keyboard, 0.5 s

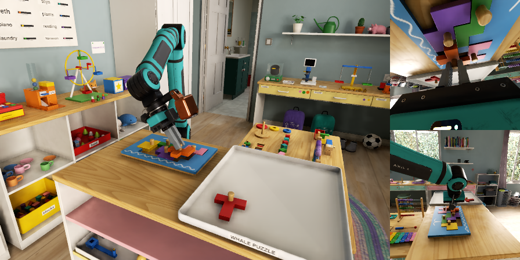R -44 339 733, 52 82 -24, 41 0 91, 14. Base. Camera 400, 1 37 93, 100 -2 0

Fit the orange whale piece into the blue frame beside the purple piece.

> d1 f11 x14
